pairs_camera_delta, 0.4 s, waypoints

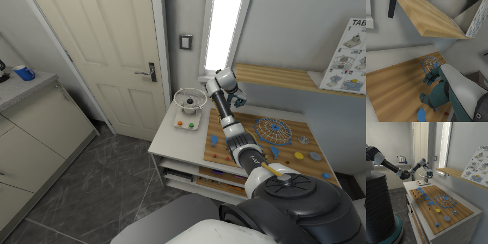R 288 -95 754, 0 67 74, 97 -19 17, 28, tips 15 25 124, 23 68 126, 6 68 125, -10 40 66, -21 39 60. Base. Head -26 47. Camera 705, 0 -67 -74

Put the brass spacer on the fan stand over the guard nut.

position x=-1 y=+0 z=+0 rotation rx=+0.0 ry=-0.1 rz=+0.1 grip=+1 thumb thumb_x=+0 thumb_y=+0 thumb_z=+0 middle middle_x=+1 middle_y=+0 middle_z=+0 ring ring_x=+0 ring_y=+0 ring_z=+1 little little_x=+1 little_y=+0 little_z=+0 | base forward=-35 left=+23 turn_left=-9.7
